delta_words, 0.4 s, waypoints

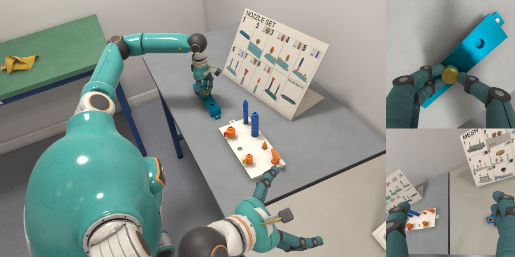R 112 556 299, 69 50 53, 34 42 -84, 126, tips 0 -75 146, 12 74 147, -12 74 147. L -70 833 998, 0 100 0, -47 0 -88, 16, tips 0 18 145, 12 -17 146, -12 -13 146. Base. Camera 885, -10 72 69, 99 14 0

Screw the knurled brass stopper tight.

R right 0 L right 2 up 1 cw 51 close 14t500479490i500518493m500517493 B500500500
